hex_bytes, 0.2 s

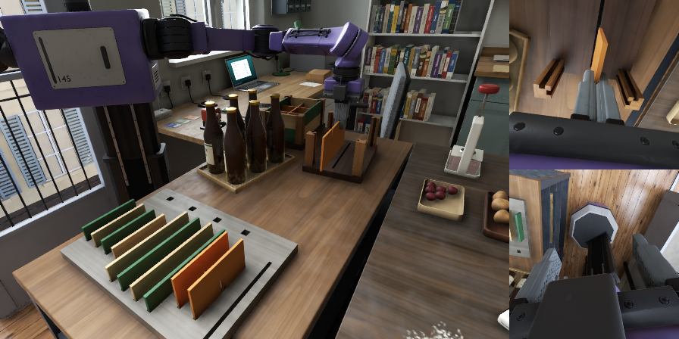R -671 33 544, 0 100 0, -97 0 22, 94. L 227 299 790, 0 100 0, 86 0 -51, 4. Base. Camera 446, -2 48 88, 100 4 0

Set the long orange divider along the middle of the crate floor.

800800800800800800000A3C7FE8488027FB7F4FEB800800800
